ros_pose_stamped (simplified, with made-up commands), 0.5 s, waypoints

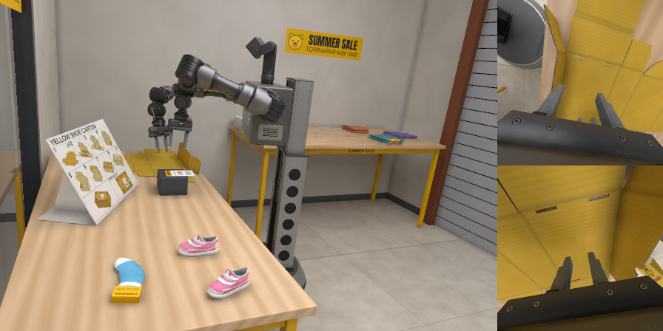R 545 -72 62, -20 32 -93, -95 -28 10, 30. L 468 23 118, 8 6 -100, 97 24 9, 60. Base. Camera 420 1877 550, -16 -95 -27, -99 14 9
right_pose: {position: {x: 0.5445, y: -0.0718, z: 0.0619}, orientation: {x: -0.780, y: 0.596, z: 0.179, w: 0.070}}
right_gripper: {position: 0.0300}
left_pose: {position: {x: 0.4680, y: 0.0233, z: 0.1178}, orientation: {x: 0.614, y: 0.788, z: 0.046, w: 0.013}}
left_gripper: {position: 0.0602}
base: {forward: 0.0000, left: 0.0000, turn_left: 0.000}

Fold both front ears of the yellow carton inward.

right_pose: {position: {x: 0.4900, y: -0.1625, z: 0.1099}, orientation: {x: -0.699, y: 0.713, z: 0.000, w: -0.050}}
right_gripper: {position: 0.0460}
left_pose: {position: {x: 0.3894, y: 0.0758, z: 0.1191}, orientation: {x: 0.504, y: 0.858, z: 0.058, w: -0.088}}
left_gripper: {position: 0.0462}
